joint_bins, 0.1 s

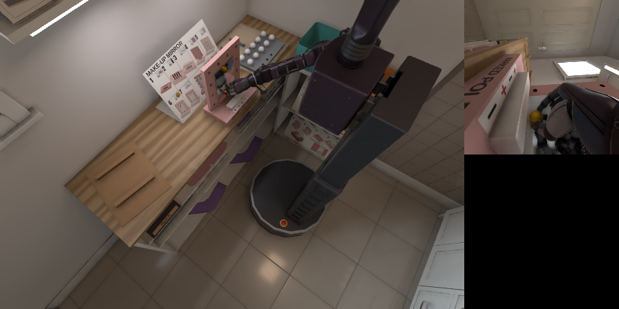R joints 27 38 -63 86 -18 10 14, 502 -39 879, 74 28 -61, -2 92 39, 8, tips 8 25 103, 15 54 105, 6 38 53, -8 34 48, -18 34 43. Torso joints 780. Base. Camera -22 556 1817, 29 -32 -90, -79 -61 -4

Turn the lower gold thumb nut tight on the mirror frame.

128 128 128 128 128 128 128 36 128 126 128 128 130 128 128 128 128 128 128 128 128 128 128 128 128 128 128
